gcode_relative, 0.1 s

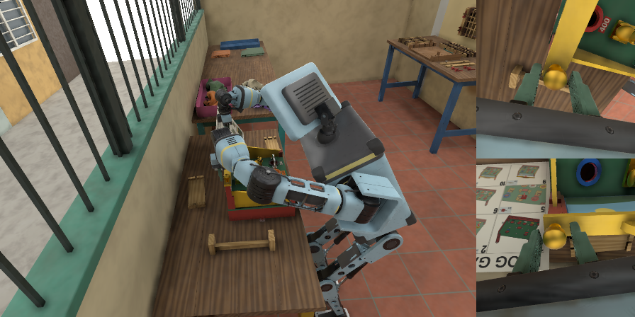R 526 -435 269, 0 -1 -100, -19 98 -1, 39. L 527 -50 268, 0 -1 -100, -99 -11 0, 39. Base. Camera 441 932 1065, 2 -81 -58, -100 3 -8

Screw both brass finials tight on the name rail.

T1 G91 G1 X0.3 Y0.3 Z-0.2 A-0.1 B0.1 C-0.2 S0.0
T2 G91 G1 X0.0 Y0.0 Z0.0 A-0.1 B0.1 C0.2 S0.0
